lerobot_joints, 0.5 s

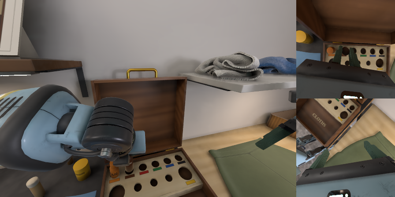R joints 52 88 20 129 123 -95 -14, 350 -336 179, 21 40 -89, 88 -47 -1, 110. L joints 142 19 -88 115 -101 91 -87, 487 16 118, 50 -4 -86, -6 -100 1, 21. Torso joints 304. Base. Head -9 20. Camera 238 -14 395, 93 -14 -34, -15 -99 0
{"right_j1.pos": 52.3, "right_j2.pos": 88.2, "right_j3.pos": 20.4, "right_j4.pos": 128.7, "right_j5.pos": 123.0, "right_j6.pos": -94.7, "right_j7.pos": -13.5, "right_grip.pos": 100, "left_j1.pos": 141.6, "left_j2.pos": 19.2, "left_j3.pos": -87.9, "left_j4.pos": 115.2, "left_j5.pos": -101.4, "left_j6.pos": 90.7, "left_j7.pos": -87.3, "left_grip.pos": 19, "t1.pos": 303.8, "forward.pos": 0.0, "left.pos": 0.0, "turn_left.pos": 0.0, "pan.pos": -8.6, "tilt.pos": 20.1}

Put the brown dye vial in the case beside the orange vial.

{"right_j1.pos": 52.3, "right_j2.pos": 88.2, "right_j3.pos": 20.4, "right_j4.pos": 128.7, "right_j5.pos": 123.0, "right_j6.pos": -94.7, "right_j7.pos": -13.5, "right_grip.pos": 100, "left_j1.pos": 141.1, "left_j2.pos": 19.4, "left_j3.pos": -88.4, "left_j4.pos": 115.7, "left_j5.pos": -102.2, "left_j6.pos": 90.4, "left_j7.pos": -87.0, "left_grip.pos": 15, "t1.pos": 303.8, "forward.pos": 0.0, "left.pos": 0.0, "turn_left.pos": 0.0, "pan.pos": -8.6, "tilt.pos": 20.1}
